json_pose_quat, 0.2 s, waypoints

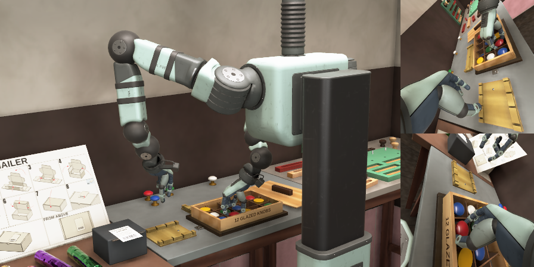R 265 46 820, -5 -4 -100, 70 71 -6, 19, tips 14 18 104, 13 62 105, 5 37 57, -8 35 50. L 323 262 911, 0 1 -100, -61 79 1, 23, tips 12 -15 104, 12 -64 105, 5 -36 62, -8 -34 55. Base. Camera -992 1035 1451, 80 -55 -22, -57 -82 -3
{"right": {"position": [0.265, 0.046, 0.820], "rotation": [0.014, -0.380, -0.924, 0.029], "gripper": 0.019, "thumb": [0.014, 0.018, 0.104], "index": [0.013, 0.062, 0.105], "middle": [0.005, 0.037, 0.057], "ring": [-0.008, 0.035, 0.050]}, "left": {"position": [0.323, 0.262, 0.911], "rotation": [0.000, 0.324, -0.946, -0.005], "gripper": 0.023, "thumb": [0.012, -0.015, 0.104], "index": [0.012, -0.064, 0.105], "middle": [0.005, -0.036, 0.062], "ring": [-0.008, -0.034, 0.055]}, "base": [0.000, 0.000, 0.000]}

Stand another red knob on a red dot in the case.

{"right": {"position": [0.265, 0.046, 0.821], "gripper": 0.031, "thumb": [0.014, 0.009, 0.105], "index": [0.012, 0.067, 0.105]}, "left": {"thumb": [0.012, -0.014, 0.104], "middle": [0.005, -0.037, 0.062]}}
